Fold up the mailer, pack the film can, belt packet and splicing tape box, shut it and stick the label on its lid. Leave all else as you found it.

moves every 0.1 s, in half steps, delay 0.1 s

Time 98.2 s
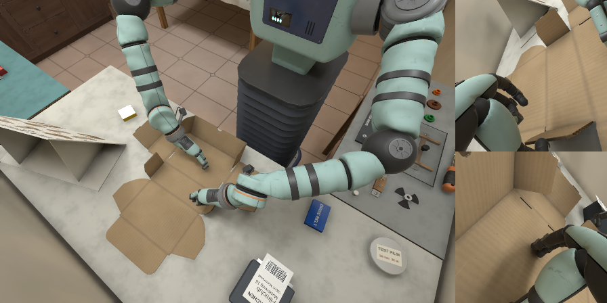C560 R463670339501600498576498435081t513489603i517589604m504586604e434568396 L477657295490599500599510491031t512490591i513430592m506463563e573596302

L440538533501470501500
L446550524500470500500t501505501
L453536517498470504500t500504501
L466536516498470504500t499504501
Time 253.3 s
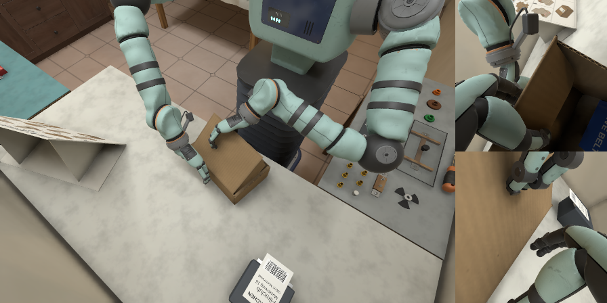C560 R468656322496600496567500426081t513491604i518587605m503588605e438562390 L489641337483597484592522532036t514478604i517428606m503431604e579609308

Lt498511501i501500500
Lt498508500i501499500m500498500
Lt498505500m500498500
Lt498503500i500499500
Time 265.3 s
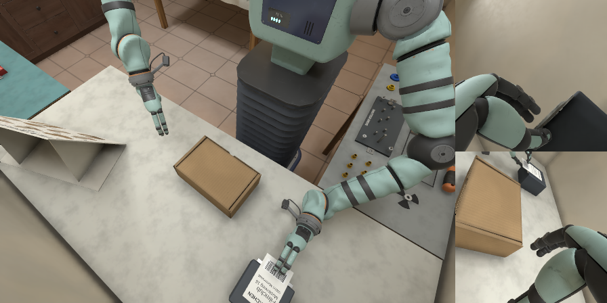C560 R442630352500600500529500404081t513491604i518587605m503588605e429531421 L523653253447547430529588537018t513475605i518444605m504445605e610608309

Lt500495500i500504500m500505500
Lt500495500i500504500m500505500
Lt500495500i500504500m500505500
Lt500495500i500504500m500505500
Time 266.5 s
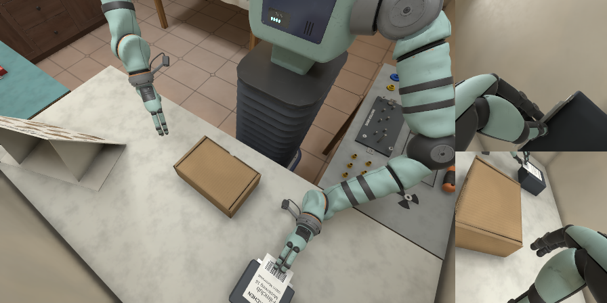C560 R442630352500600500529500404081t513491604i518587605m503588605e429531421 L523653253446547430529588537000t513468605i518455606m503455606e610608310

Lt502482493i499510495m501509496
Lt502484493
hold
Lm500509495
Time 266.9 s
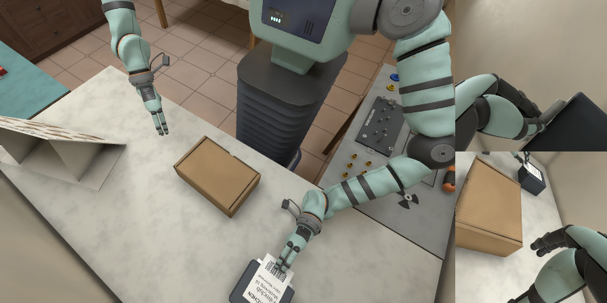C560 R442630352500600500529500404081t513491604i518587605m503588605e429531421 L523653253446547430529589537000t513464605i517455605m504454607e609608310

hold
L503498503
L510494510
L518490522
L526478533e531482501
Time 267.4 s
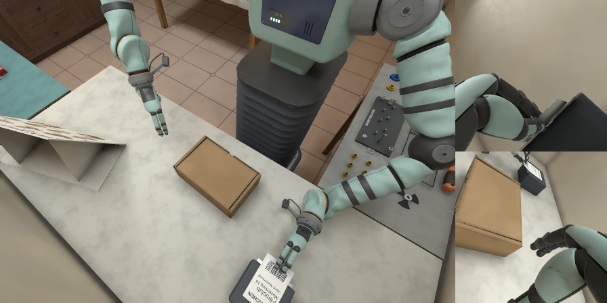C560 R442630352500600500529500404081t513491604i518587605m503588605e429531421 L524652254446547430529588537000t512463604i517455605m503455606e610608309

L527468537
L525462534
L523456530
L521450527
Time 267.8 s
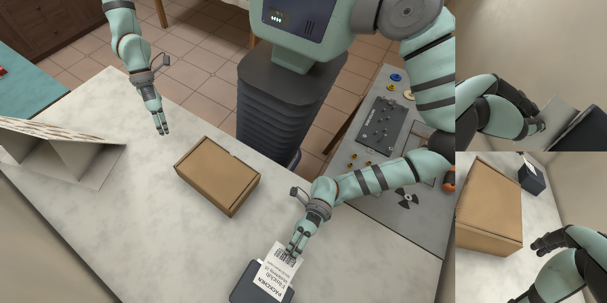C560 R443630352500600500529500404081t513491604i518587605m503588605e429531421 L529647261447547430529588537000t513463604i517455605m503456605e618604310

L518444524
L515434522e530458494
L512432519e524456491
L507456510
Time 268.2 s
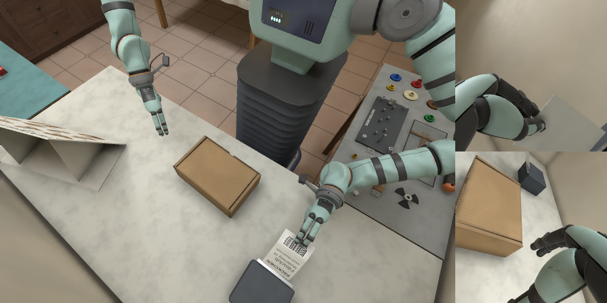C560 R442630352500600500530500404081t513491604i518587605m503588605e429531421 L533633266447547430529588537000t513463604i517455605m503456605e627596310

L501482504
hold
Lt501486494i500511495m501506497
R500496497t500506501i500495501m500498500 L496498507
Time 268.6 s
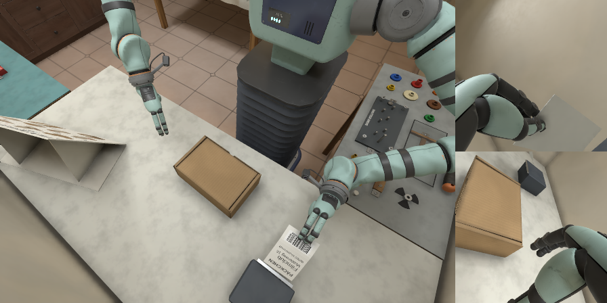C560 R442630352500600500529500404081t513491604i518587605m503588605e429531421 L534629267447547430529588537000t513463604i517455605m503456605e629592309

R501488472499496501500t500511501i500489501m500492500 L474494533
R503480442497492503500t500514501i500486501m500489500 L451490561500502500500
R503480428494492503500t500511500i500489500m500489500 L439490575e462542501
R509486428494492503500t500510500i500490500m500489500 L438490576e452546502
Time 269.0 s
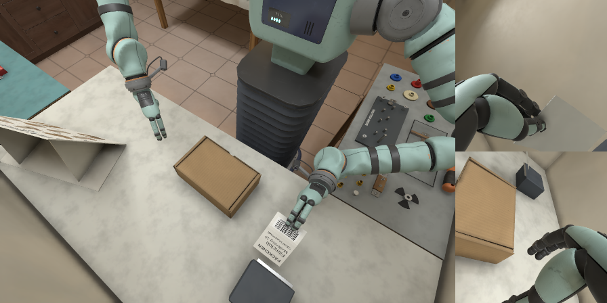C560 R442628345499600500532500405066t513500605i518577606m503581605e430531417 L528628274446547430529588537000t513463604i518455605m503456605e626597309

R524504438t499503500i500497500m500489500 L438490576e448550506
R536520454t500505500i500496500m500495500 L439490578e443552510
R527516477i500497500m500495500 L439490578e440552513
R511504495 L439490578e436550517
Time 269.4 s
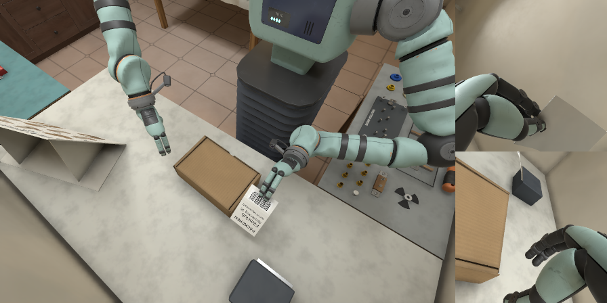C560 R447629331498600498536499407049t513508605i517570606m503569606e434535406 L514627291446547430529588537000t513463604i518455605m503456605e614608311

Rt500499500i500500499m500499500 L439488578500502500500e432548521
Rt500507499i500495499m500497499 L439488578e430544525
Rt500501500i500499500m500499500 L438490576e427542531
Rt500506499i500496500m500497499 L439490575500502500500e426536535
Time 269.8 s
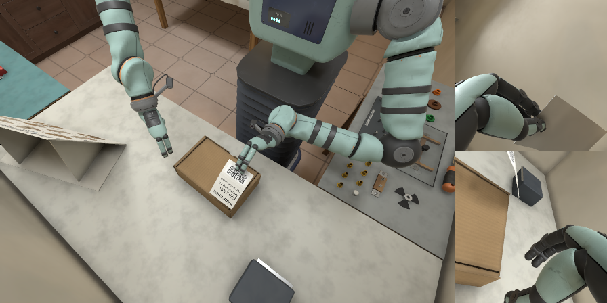C560 R448630330498600497536498407044t513511605i517567605m503567605e434535404 L500625307446547430529588537000t513463604i518455605m503456605e599619316

Rt500498500i500502500m500501500 L439490575e426532538
L442494569500504503500e428526538
L458512546e453516529
L476528518e477508516
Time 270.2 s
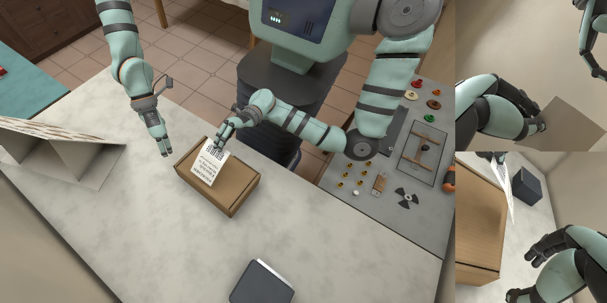C560 R448630330498600497536498407041t513513604i517566605m503566605e434535404 L485624325445547431529588536000t513463604i518455605m503456605e583626325

L491520503
L500506500501500499500
hold
hold
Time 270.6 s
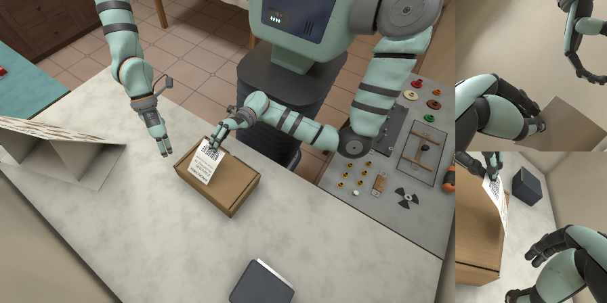C560 R448630330498600497536498407042t513512604i517567605m503567605e434535404 L483628326445547431529588537000t513463604i518455605m503456605e579628327

L506512506500502500500
L511528512
L513534510501502499500
R507498499 L511534509503500497500
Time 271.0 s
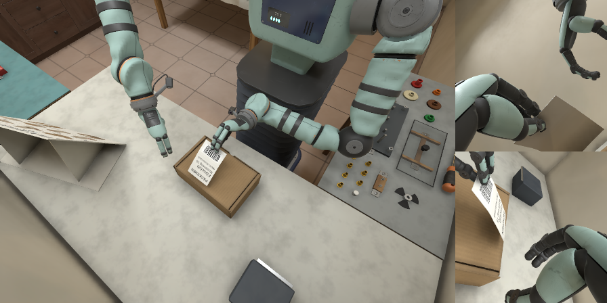C560 R448630330498600497536498407042t513512604i517567605m503567605e434535404 L484633327444547432530588537000t513463604i518455605m503456605e581629328

R534506487 L510534510504500496500e505506509
R564516475 L510534510504500496500e504504507
R578522469 L510530507507500496500e504506507
R580522468 L510526507509500495500
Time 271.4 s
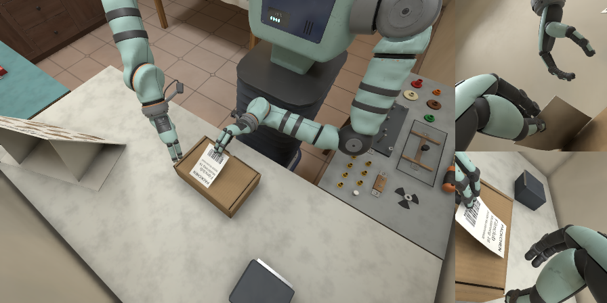C560 R455632327498600497536498407042t513512604i517567605m503567605e438535398 L485640329445550433532586539000t513463604i518455605m503456605e582630331

R576524472 L508524509507500493500
R567530475 L505520509506500494500
R551540481 L503512506504500496500
R533546488
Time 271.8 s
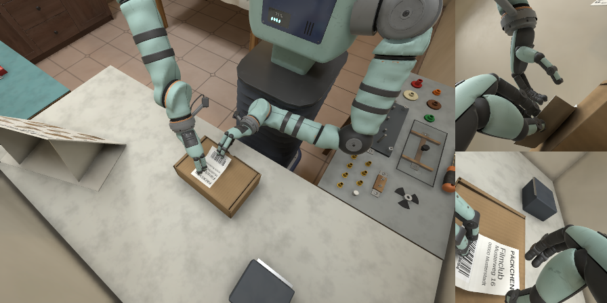C560 R471639320498600497536498407042t513512604i517567605m503567605e448538386 L487646330448556436536583543000t513463604i518455605m503456605e584632333

R520544492
R514538495
R510530499
R504520502499502501500
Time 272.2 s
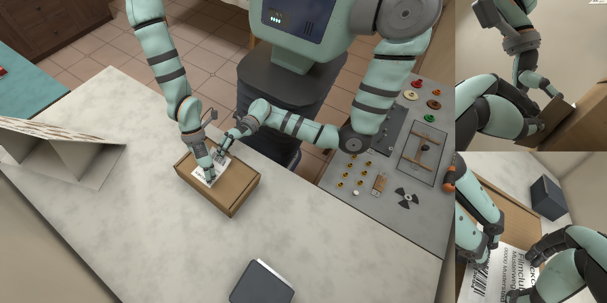C560 R477650318498600497536498407043t513511604i517567605m503567605e451546380 L487647330448558437537582544000t513464604i518455605m503456605e584632333

R501516504
Rt500502500 Lt500488496i499508497m501505498
L501490501t500496499i499503499m500502499
L500486500t500501500i500499500m500499500
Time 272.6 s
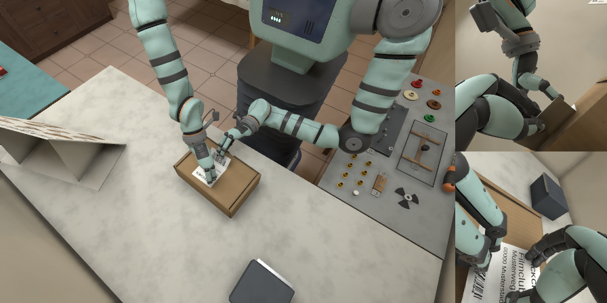C560 R477650318497600497535498406044t512511604i517567605m503567605e452547379 L487647330448558437537582544000t513464605i519456605m503456606e584632333

Rt500503501i501500501m500500501 L500486497t500501500i500498500
L500486497t500501499i500497500m500497500
L500488500t500500499i500497500m500497500
Lt499504499i500494500m500493500
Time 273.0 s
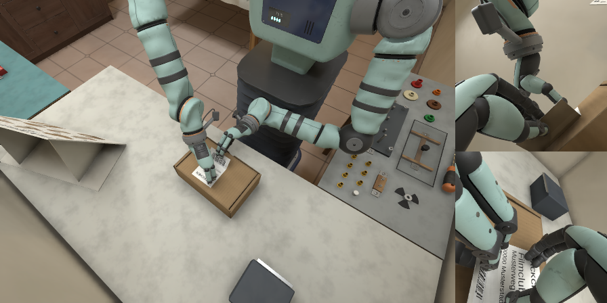C560 R477650318497600497535498406043t513511605i518567605m503567605e452547379 L487645330448558437537582544003t514470606i518454605m503454606e584631332

Rt500503500 Lt499508499i500489501m500490500
Rt500504500 Lt499509498i500491501
Lt499507498i500495501
Lt499504498
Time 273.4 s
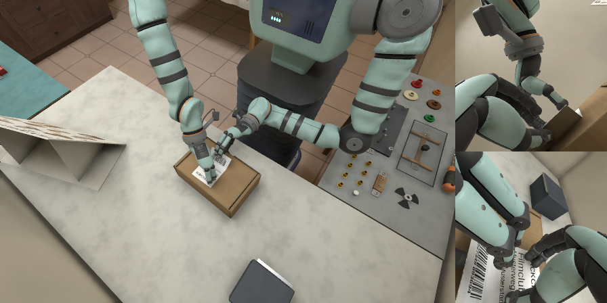C560 R477650318497600497535498406043t513511605i518566606m503567605e452547379 L487645330448557437537582544021t513479605i518444605m503445606e583631332

L503496503i499500500
L511496512t499499499
Rt500505500 L519496523
L525492532t498496500
